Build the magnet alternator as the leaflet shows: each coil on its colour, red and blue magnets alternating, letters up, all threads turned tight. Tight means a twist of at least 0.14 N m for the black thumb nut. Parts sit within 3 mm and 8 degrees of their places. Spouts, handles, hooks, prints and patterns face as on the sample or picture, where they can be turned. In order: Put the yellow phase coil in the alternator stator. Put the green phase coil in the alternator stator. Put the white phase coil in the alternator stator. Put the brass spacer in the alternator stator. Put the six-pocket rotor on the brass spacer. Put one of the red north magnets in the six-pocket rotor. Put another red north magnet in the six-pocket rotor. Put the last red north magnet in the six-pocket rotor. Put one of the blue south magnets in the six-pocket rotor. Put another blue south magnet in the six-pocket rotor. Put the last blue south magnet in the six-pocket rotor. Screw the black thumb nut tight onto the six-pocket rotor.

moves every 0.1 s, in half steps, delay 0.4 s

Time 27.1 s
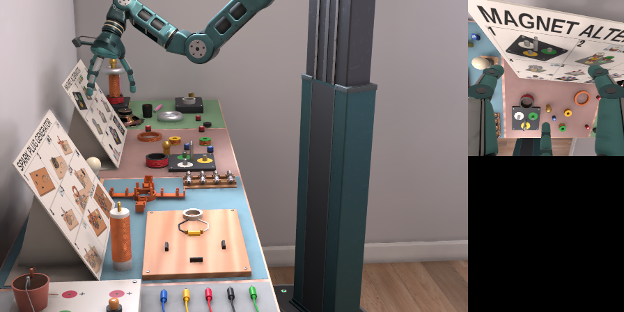C518 R406610742484599505532500595148t500416653i573542653m427542653e480580740

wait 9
R502500501
R516500508500502503500t500506500i495497500m505497500
R533502520501506506500t500512500i490494500m510494500
R555506530501510514500t500511500i490494500m510494500
R570508537504512524500t500509500i491495500m509495500
R578514541506514531500t500506500i491495500m509495500
R577518542506516531500t500505500i491495500m509495500
R575522541506516531500t500505500i491495500m509495500
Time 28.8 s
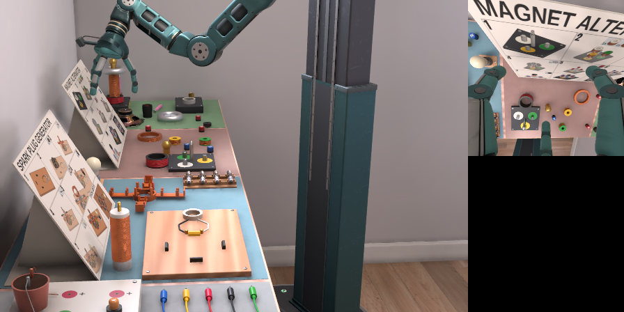C518 R411610744481598506534501594134t500424653i565538653m435538653e486586740

R573526540506516531500t500507500i491495500m509495500
R577536542505520525500t500508500i490495500m509495500
R580542545506522518500t500508500i490494500m510494500
R580550545502524510500t500508500i490494500m510494500
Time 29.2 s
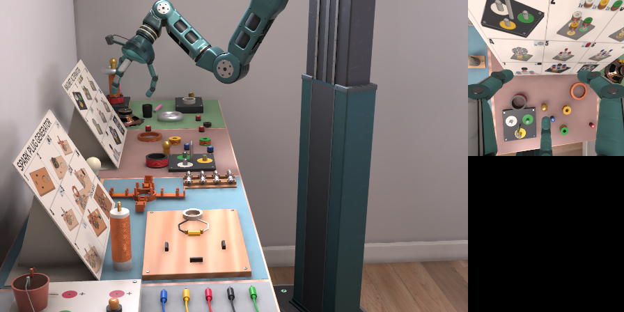C518 R426613753461591512543506590112t500433653i555532653m445532653e510599738

R577556542499524504500t500508500i490494500m510494500
R572564541496524499500t500508500i490494500m510494500
R569568542495524496500t500508500i490494500m510494500
R563570539495522493500t500511500i495497500m505497500
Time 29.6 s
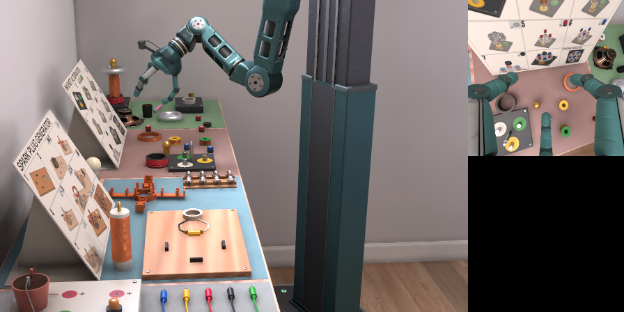C518 R442621763449583522554512583090t500442653i544525653m456525653e531604729

R557568534494520492500t500512500i496497500m505497500
R542554524495516493500t500512500
R528538516497512495500t500508498i488493496m512493496
R514520509t500502500i499499500m501500500
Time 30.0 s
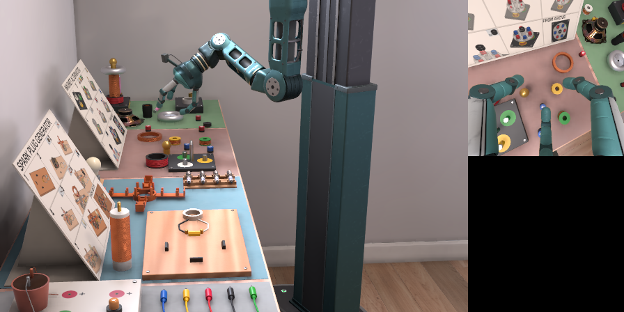C518 R457634772453584528568514572065t500452653i532519653m467519653e540604721

Rt500502500i501501500
hold
hold
R500498500
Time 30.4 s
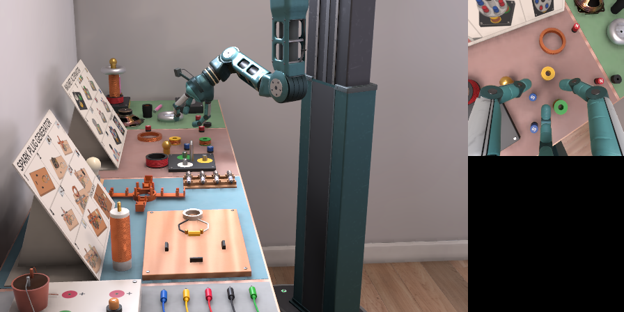C518 R466644777459587529575514564045t500465652i525515651m475515651e541604718

Re500510500
R500498500e499520502
Re497530503
Re496534505
